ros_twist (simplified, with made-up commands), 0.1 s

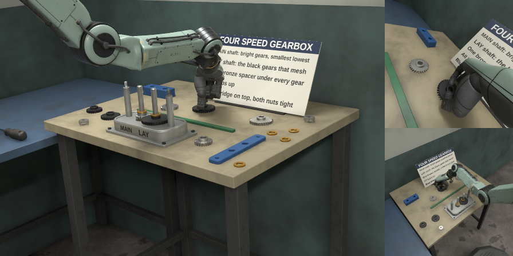R 749 11 11, -7 11 -99, 85 52 0, 9, tips 22 36 129, 24 76 130, 8 53 76, -13 50 68. Base. Camera -426 -1104 494, 67 67 -32, 69 -72 -6

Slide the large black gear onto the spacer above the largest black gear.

twist: {linear: {x: -0.033, y: -0.002, z: 0.135}, angular: {x: 0.00, y: 0.00, z: 0.00}}
gripper: {position: 0.000}
thumb: {thumb_x: 0.000, thumb_y: 0.000, thumb_z: 0.000}
index: {index_x: 0.000, index_y: 0.000, index_z: 0.000}
middle: {middle_x: 0.000, middle_y: 0.000, middle_z: 0.000}
ring: {ring_x: 0.000, ring_y: 0.000, ring_z: 0.000}
cmd_vel: {linear: {x: 0.000, y: 0.000}, angular: {z: 0.00}}
